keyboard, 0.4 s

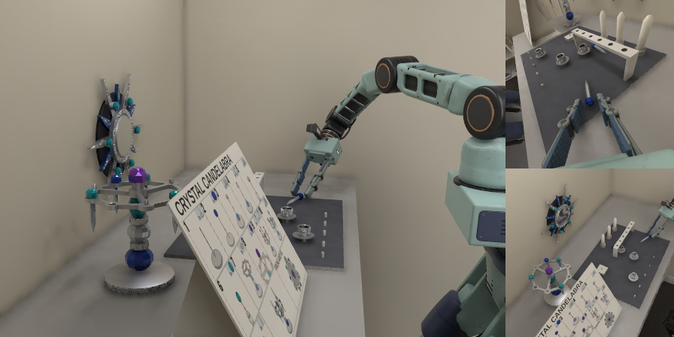R 154 432 1576, -43 65 -63, -82 0 57, 34. Base. Camera 1268, 1 23 97, 100 -2 0

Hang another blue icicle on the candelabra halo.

> a1 f3 s3
